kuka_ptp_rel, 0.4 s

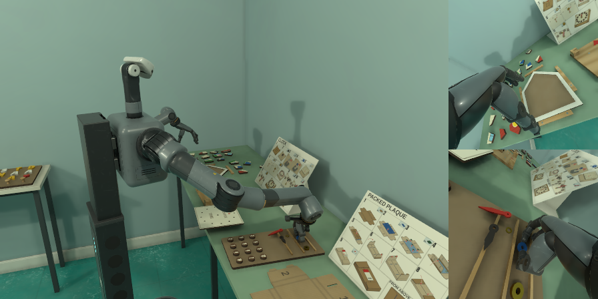R joints 31 58 -36 66 103 -59 -69, 588 -402 14, 1 -1 -100, 51 86 0, 8, tips 17 28 107, 25 62 109, 6 44 65, -13 42 58. L joints -12 53 25 116 61 -76 0, 475 496 214, 0 -1 -100, -100 9 0, 96, tips 17 13 122, 29 -106 123, 6 -107 125, -18 -107 121. Torso joints 707. Base. Camera -281 -1332 830, 46 83 -32, 87 -49 -2

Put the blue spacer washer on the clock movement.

R: PTP_REL {A1 -0.95, A2 6.56, A3 2.07, A4 11.70, A5 -0.06, A6 -1.75, A7 8.21}
R: GRIP(5.0)
R: SET_middle({middle_x 0.0, middle_y 0.0, middle_z 1.1})
L: PTP_REL {A1 0.09, A2 0.03, A3 -0.09, A4 -0.13, A5 0.00, A6 0.03, A7 -0.02}
